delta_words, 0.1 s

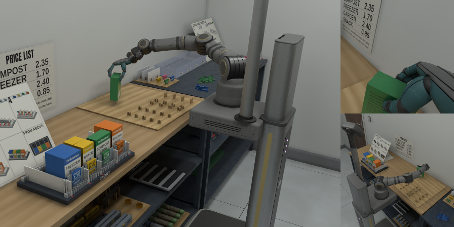R -234 609 2011, -16 89 -44, -99 -12 11, 34, tips 13 16 104, 18 62 105, 3 63 105. Base. Camera 757, 2 36 93, 100 -6 0

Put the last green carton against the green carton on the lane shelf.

R right 25 up 2 near 23 tipnear 1 ccw 13 close 15t502523494i499484496m500491497 B500500500
